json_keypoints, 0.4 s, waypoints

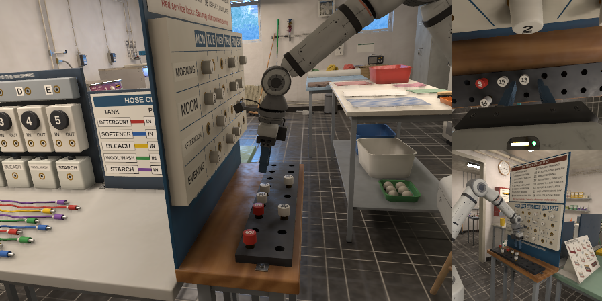R 620 112 956, 17 1 -99, 12 -99 1, 44. Camera 400 917 1249, 36 -89 -28, -93 -36 -7
{"arm": {"points": [599.9, 110.4, 1074.2, 616.5, 143.6, 955.6, 624.3, 79.6, 956.3]}}

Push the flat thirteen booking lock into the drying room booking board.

{"arm": {"points": [622.1, 117.3, 1045.3, 617.3, 149.5, 925.4, 624.8, 85.5, 925.2]}}
